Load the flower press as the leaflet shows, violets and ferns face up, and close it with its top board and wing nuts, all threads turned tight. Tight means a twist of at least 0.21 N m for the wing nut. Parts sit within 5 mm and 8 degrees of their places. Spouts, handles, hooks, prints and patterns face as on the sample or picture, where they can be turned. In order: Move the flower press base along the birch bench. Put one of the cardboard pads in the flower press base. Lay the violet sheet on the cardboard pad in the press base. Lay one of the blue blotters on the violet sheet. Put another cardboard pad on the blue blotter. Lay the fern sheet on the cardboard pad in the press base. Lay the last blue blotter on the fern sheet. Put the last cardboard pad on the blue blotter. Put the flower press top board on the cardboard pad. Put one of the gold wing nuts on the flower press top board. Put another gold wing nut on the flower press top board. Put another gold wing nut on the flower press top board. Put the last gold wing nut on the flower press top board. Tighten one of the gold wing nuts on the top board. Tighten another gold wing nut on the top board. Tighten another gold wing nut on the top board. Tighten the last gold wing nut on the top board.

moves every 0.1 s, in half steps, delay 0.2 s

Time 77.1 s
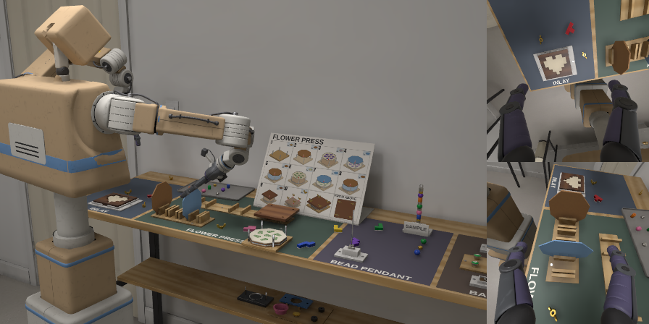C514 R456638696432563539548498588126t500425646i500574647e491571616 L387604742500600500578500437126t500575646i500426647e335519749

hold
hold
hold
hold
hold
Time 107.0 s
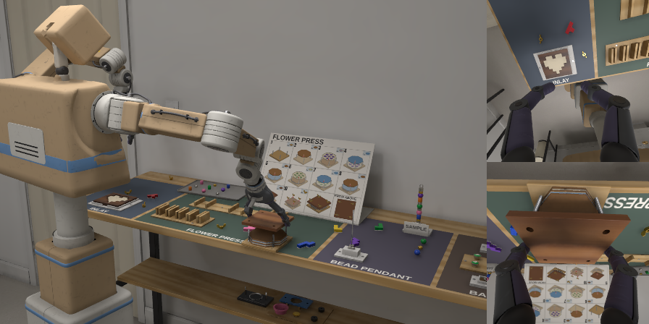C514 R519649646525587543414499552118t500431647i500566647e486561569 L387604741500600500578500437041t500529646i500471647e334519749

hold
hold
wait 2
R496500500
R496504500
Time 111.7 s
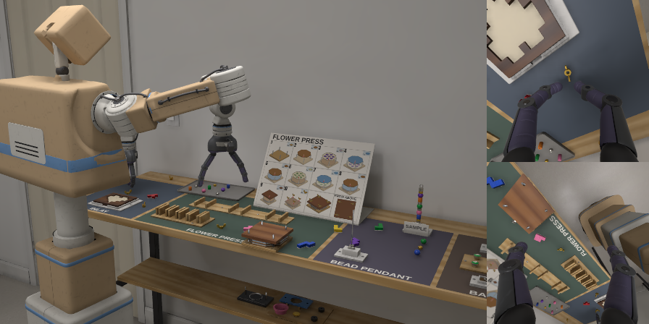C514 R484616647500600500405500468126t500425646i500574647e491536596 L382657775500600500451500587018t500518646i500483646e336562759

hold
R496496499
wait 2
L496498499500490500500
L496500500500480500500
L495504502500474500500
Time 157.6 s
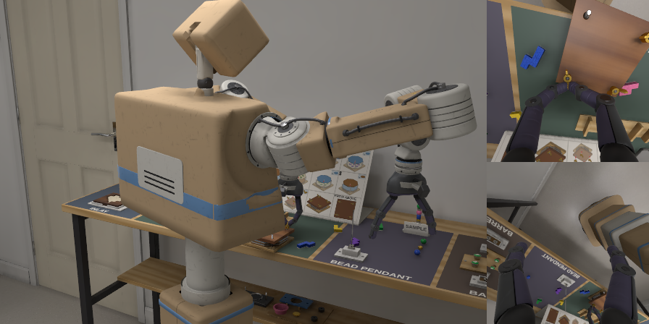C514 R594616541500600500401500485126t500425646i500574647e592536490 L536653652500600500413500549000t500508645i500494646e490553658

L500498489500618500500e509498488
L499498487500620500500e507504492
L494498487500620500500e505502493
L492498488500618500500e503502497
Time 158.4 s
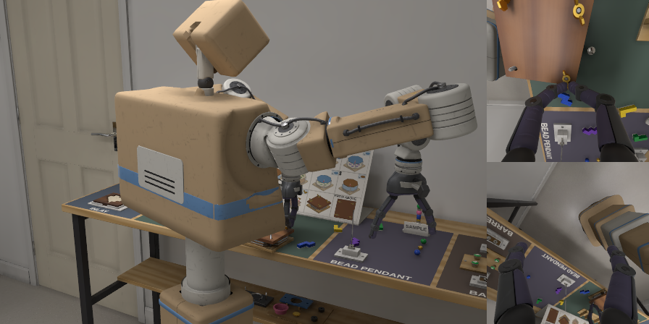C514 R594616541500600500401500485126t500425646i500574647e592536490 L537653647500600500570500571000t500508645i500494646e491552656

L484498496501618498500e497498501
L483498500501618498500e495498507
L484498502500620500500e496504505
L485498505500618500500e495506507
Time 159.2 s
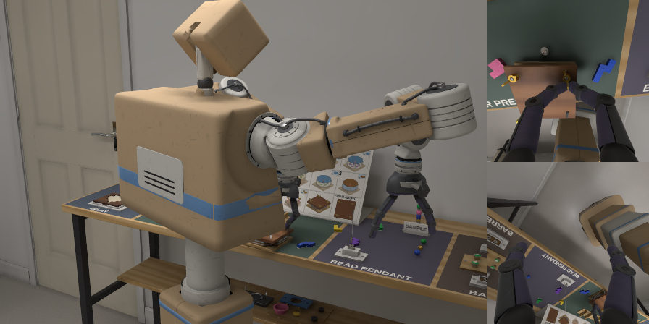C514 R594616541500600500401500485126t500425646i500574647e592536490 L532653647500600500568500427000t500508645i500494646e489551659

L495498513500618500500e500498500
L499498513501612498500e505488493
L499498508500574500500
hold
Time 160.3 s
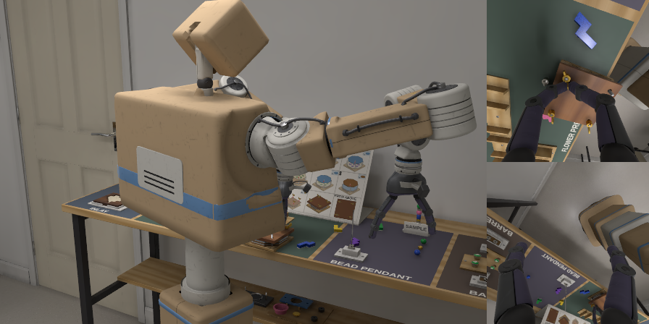C514 R594616541500600500401500485126t500425646i500574647e592536490 L531653650499600500479500402000t500509646i500493647e489549659

Lt500509500i500490500
Lt500506500i500492500
Lt500503501
Li500499500
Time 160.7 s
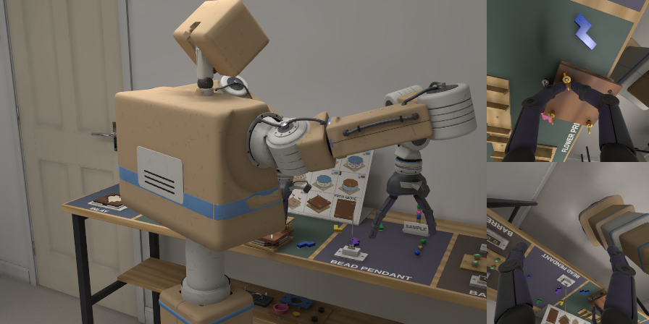C514 R594616541500600500401500485126t500425646i500574647e592536490 L532653650499600500479500402014t500516645i500486646e489549659

L496494500
L496488500
L496468499
L496446499
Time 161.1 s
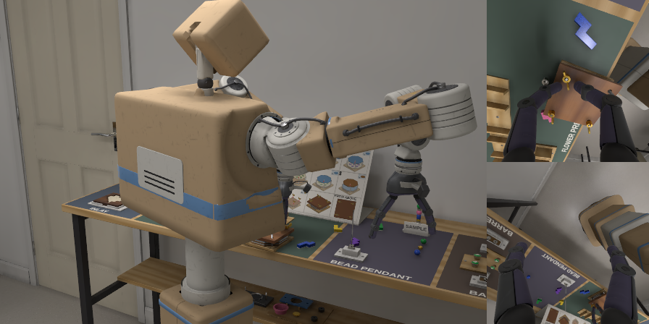C514 R594616541500600500401500485126t500425646i500574647e592536490 L532653650499600500479500402018t500518646i500483646e489548659

L496430499
L496428500
L498444499
L497468501
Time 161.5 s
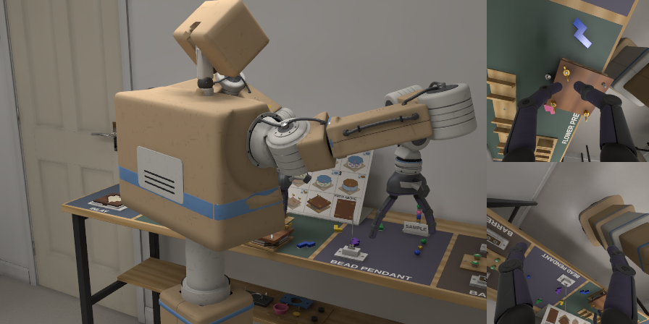C514 R594616541500600500401500485126t500425646i500574647e592536490 L531642650500600500479500402017t500518646i500483646e486539660

L496486500
hold
hold
hold
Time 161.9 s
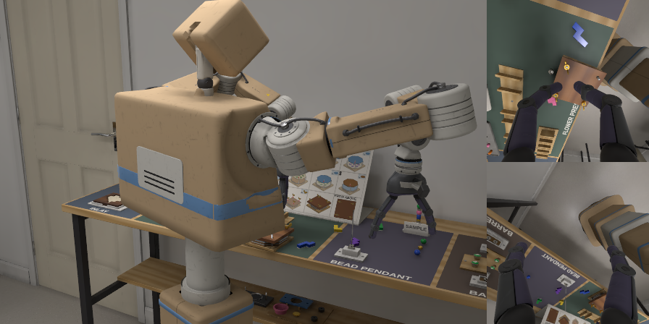C514 R594616541500600500401500485126t500425646i500574647e592536490 L531636650499600500479500402017t500518646i500483646e485536660

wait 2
B499504498
B496510493
B493518488
B491525484
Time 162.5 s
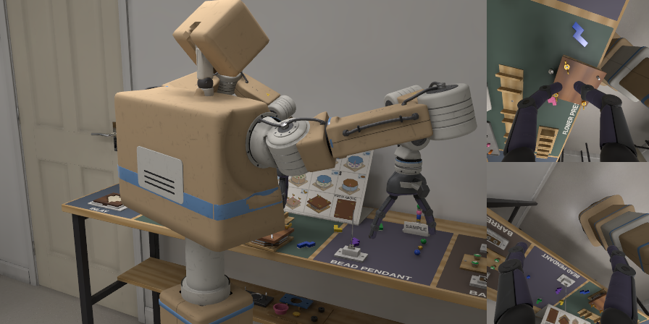C514 R593616541500600500401500486126t500425646i500574647e590536490 L531636650499600500479500402017t500518646i500483646e484536661

B489532480
B486540475
B484545471
B483551468
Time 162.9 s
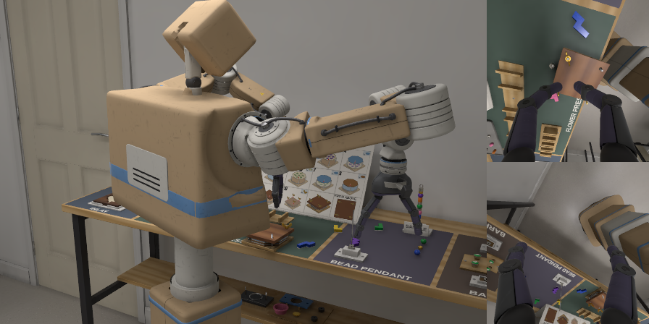C514 R581616541500600500400500491126t500425646i500574647e574536490 L525636654499600500474500404017t500518646i500483646e478536667

B481555465
B480560462
B479562461
B478565459
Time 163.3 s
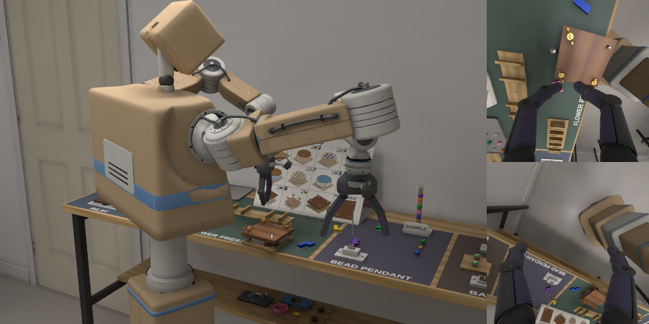C514 R559616543500600500400500500126t500425646i500574647e546536493 L514636660499600500464500407017t500518646i500483646e469536678

B478566458
B479566459
B478566459
L497498501 B478564460
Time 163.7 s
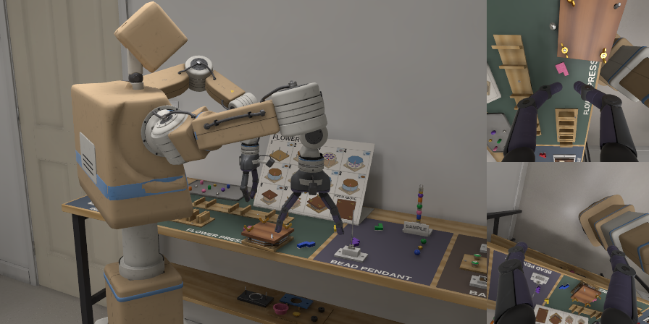C514 R529616549500600501401500514126t500425646i500574647e513536500 L500636671499600501452500412017t500518646i500483646e459536693

B479563460
B481558463
B482554466
B483549469
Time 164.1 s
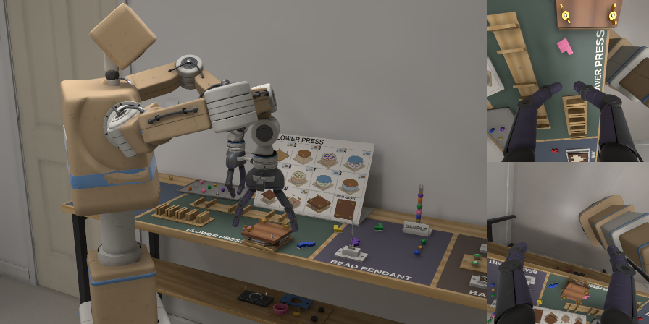C514 R507616556500600500403500524126t500425646i500574647e482536511 L491636681500600500443500418017t500518646i500483646e451536709

B485543473
B487537477
B489530481
B492523485
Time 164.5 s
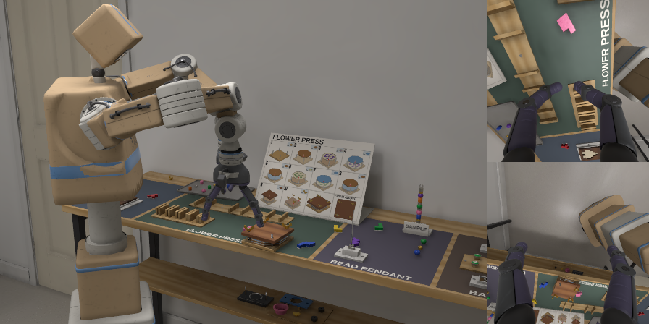C514 R487616565500600500406500533126t500425646i500574647e462536520 L483636691500600500436500423017t500518646i500483646e447537720

B495516490
B497509494
hold
hold
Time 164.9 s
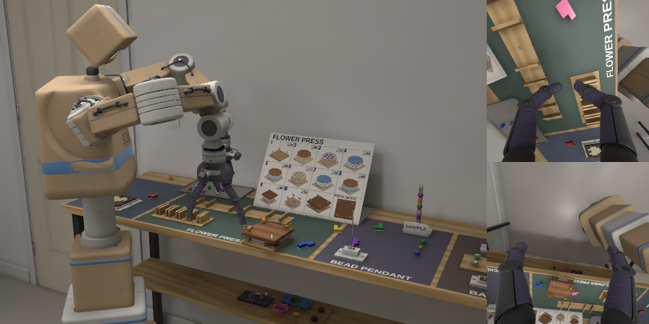C514 R481616569500600500407500536126t500425646i500574647e454536525 L481636694500600500433500426017t500518646i500483646e445537725

hold
hold
hold
hold
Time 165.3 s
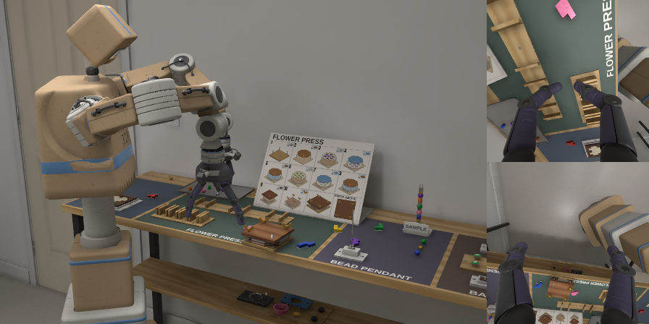C514 R481616568500600501407500536126t500425646i500574647e453536524 L481636694499600501433500426017t500518646i500483646e445536725

hold
hold
L496498505500498500500
L491498514500492500500
L481498531500480500500
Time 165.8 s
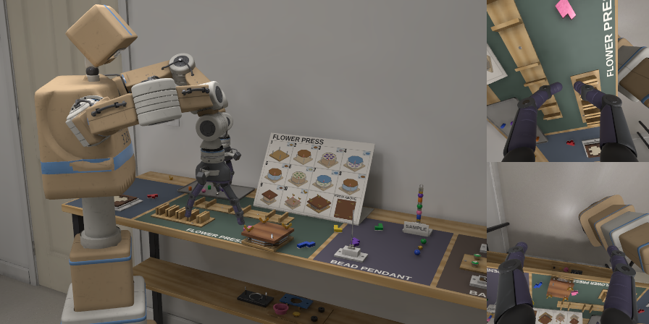C514 R481616568500600500407500536126t500425646i500574647e453536524 L481636694499600501434500425017t500518646i500483646e445536725

L473496554500468500500
L462498577500452500500
L453498595500440500500
L447498606500432500500
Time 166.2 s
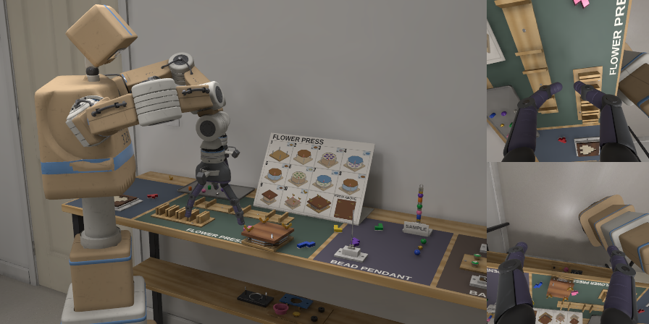C514 R481616568500600501407500536126t500425646i500574647e454536524 L475636707500600500457500410017t500518646i500483646e442536736

L445498610500432500500
L446498608500430500500
L445498610502430501500e430520589
L444498611502430501500
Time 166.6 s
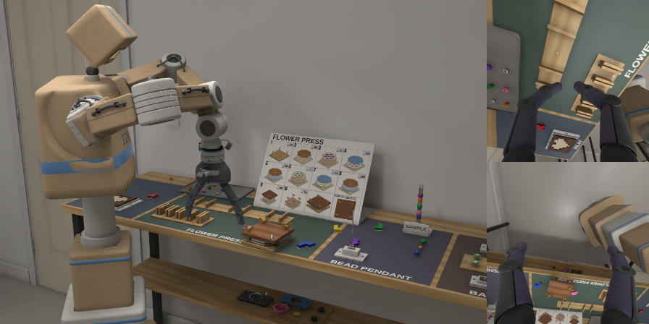C514 R481616568500600501407500536126t500425646i500574647e453536524 L464636729500600500507500400017t500518646i500483646e430537757

L444498611502430501500
L447498610500428500500
L445498610500428500500
L445498610502430501500
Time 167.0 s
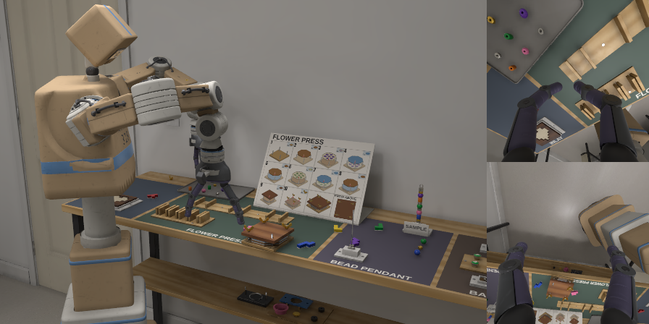C514 R481616568500600500407500536126t500425646i500574647e453536524 L452636753500600499556500417017t500517646i500483646e412541773

L446498608502432501500
L445498610502430501500
L448496608502430501500
L448496608502430501500e451512511
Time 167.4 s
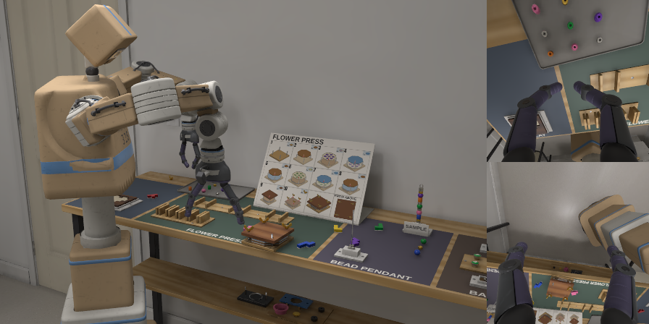C514 R481616569500600500407500536126t500425646i500574647e453536524 L442636773500600499586500449017t500517646i500483646e394546782

L448498608502430501500
L448506608502430501500
L448520608502430501500
L448544608503430499500
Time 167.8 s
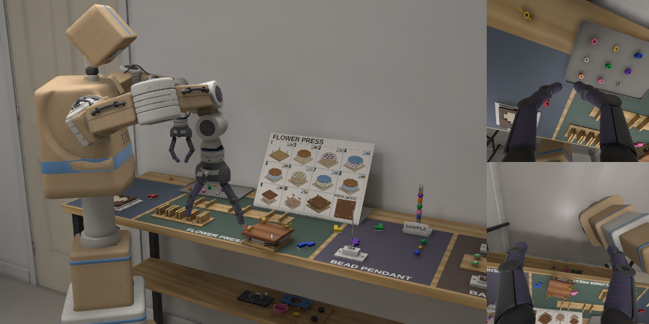C514 R481616569500600500407500536126t500425646i500574647e454536524 L430638799500600499600500505017t500517646i500483646e383550784

L453566600504436500500e521536502
L458576587504446501500e538542495
L469572563504460501500e545542494
L486548537503476499500e535534492
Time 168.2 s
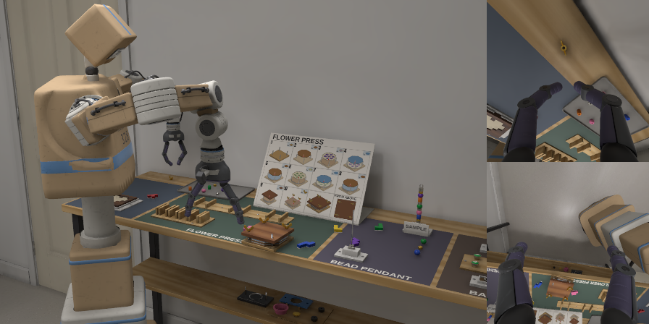C514 R481616569500600500407500536126t500425646i500574647e454536524 L421650817499600499590501544017t500517646i500483646e386557784

L494524517503488499500e521524495
L499508504
hold
hold
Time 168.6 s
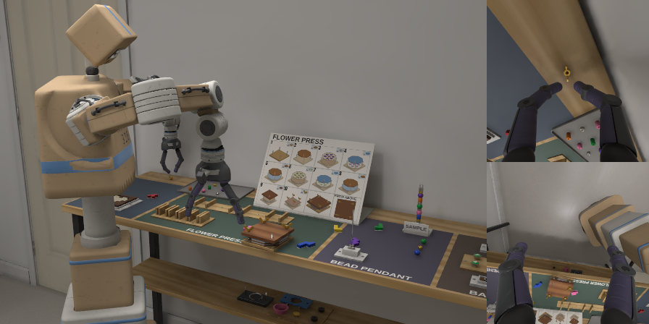C514 R481616569500600500407500536126t500425646i500574647e454536524 L419657823500600500584501554017t500517646i500483646e390562783

L499498497
hold
L499496497
hold
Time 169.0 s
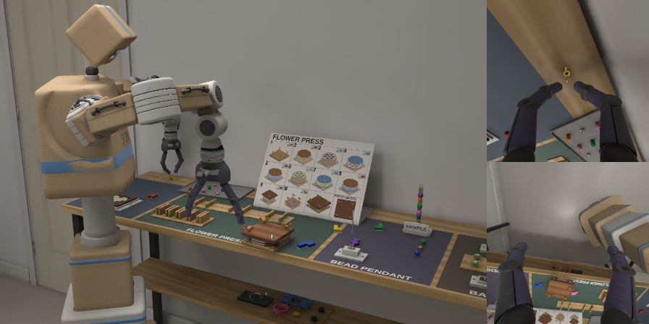C514 R481616569500600500407500536126t500425646i500574647e454536524 L419657823500600500584500554017t500517646i500483646e390562783

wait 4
L500496496
hold
hold
L497496497
hold
hold
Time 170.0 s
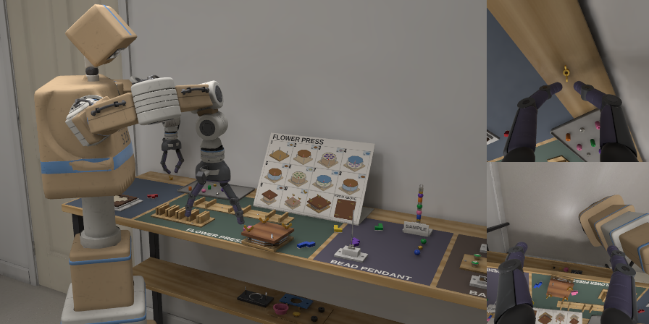C514 R481616569500600500407500536126t500425646i500574647e454536524 L419657822500600500584500554017t500517646i500483646e390562783

L498502495500494500500
L498510495500490500500
L498518495
L497522497
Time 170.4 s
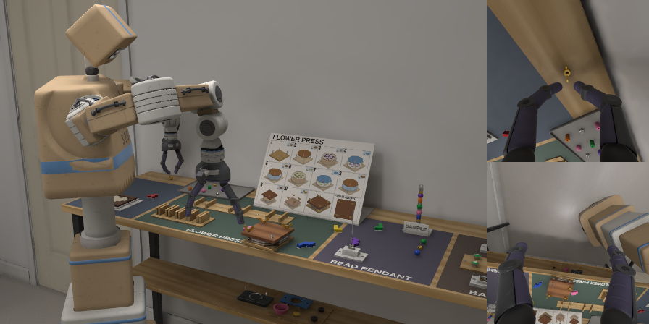C514 R481616569500600500407500536126t500425646i500574647e454536524 L419659822500600500582501557017t500517646i500483646e390562783

L497522497
L497518497
L499508497
L499500497
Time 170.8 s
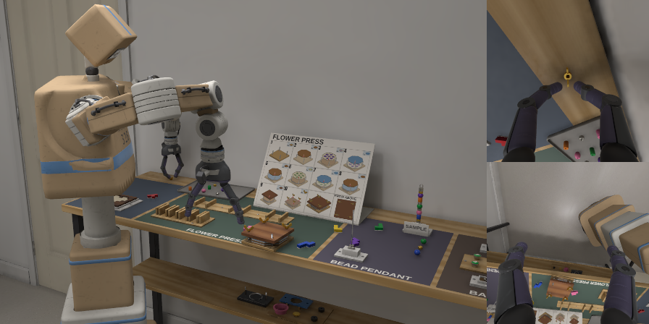C514 R481616569500600500407500536126t500425646i500574647e454536524 L419664822499600500582501558017t500517646i500483646e392565782

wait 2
Lt500495500i500504500
hold
Lt500495500i500504500
Lt500495500i500504500
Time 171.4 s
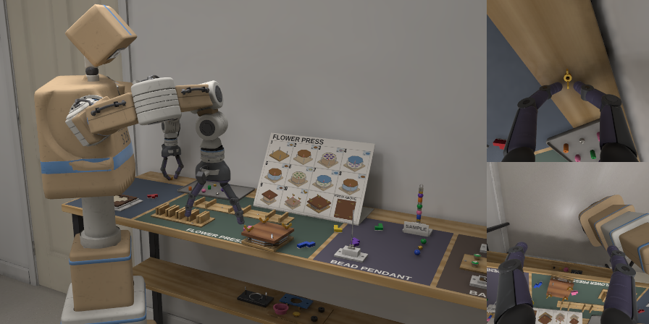C514 R481616569500600500407500536126t500425646i500574647e454536524 L419664822500600500582501558013t500515646i500485646e392566782

Lt500495500i500504500
Lt500495500i500505500
Lt500495500i500505500
Lt500499500i500501500
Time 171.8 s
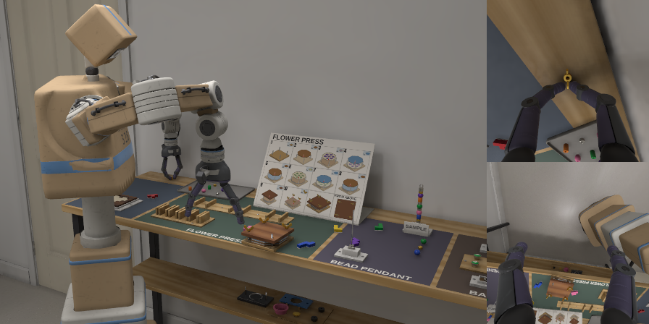C514 R481616569500600500407500536126t500425646i500574647e454536524 L419664822500600500582501558001t500508646i500490647e392566782

Lt500495497i500508496
Lt500490494i500515492
Lt500487493i500519490
Lt500488494i500518491
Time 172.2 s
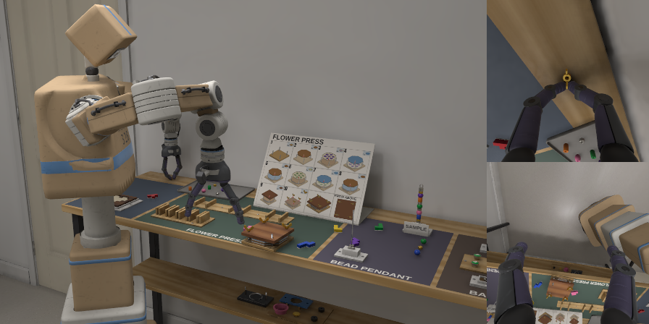C514 R481616569500600500407500536126t500425646i500574647e454536524 L419664822500600500582500558000t500507646i500491646e392566782

hold
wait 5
L497488497
L493476495
L477450493
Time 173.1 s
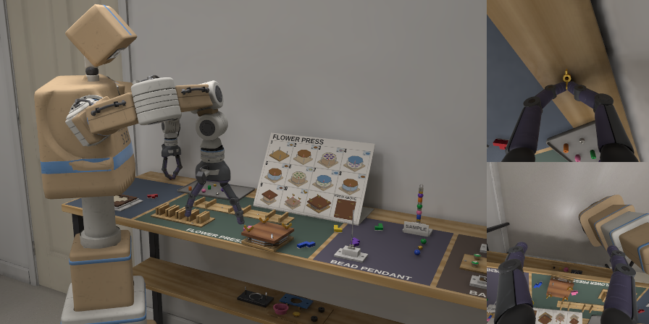C514 R481616569500600500407500536126t500425646i500574647e454536524 L419664822500600500582501558000t500506645i500492646e392565782

L459428491
L441424486
L434436483
L447458486
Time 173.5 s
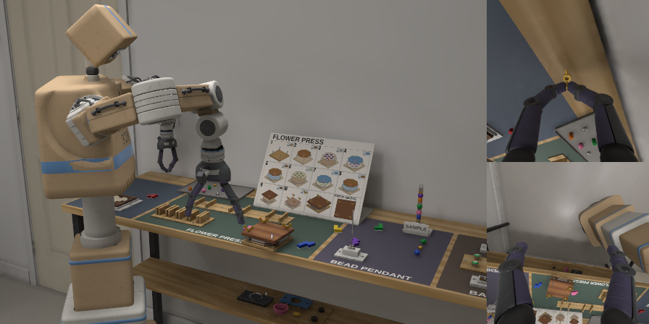C514 R480616569500600500407500536126t500425646i500574647e454536524 L410650820500600500582500558000t500506645i500492646e378559784

L471482493
L489494496
L497496497500498500500
hold
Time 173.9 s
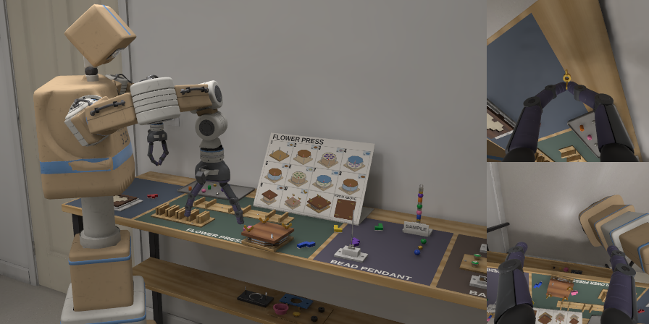C514 R481616569500600500407500536126t500425646i500574647e454536525 L404647819500600500582500558000t500506645i500492646e369558784

L497496497500500500500
B500499500
B504493496
L499496497 B510482488
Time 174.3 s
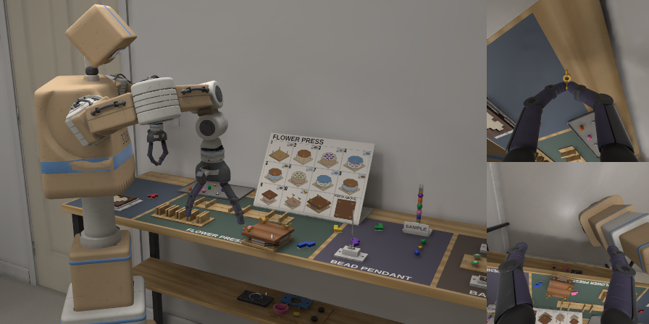C514 R481616569500600500407500536126t500425646i500574647e454536524 L404647819500600500581500558000t500506645i500492646e369558784

B517469480
B522458474
B526449468
B528445466
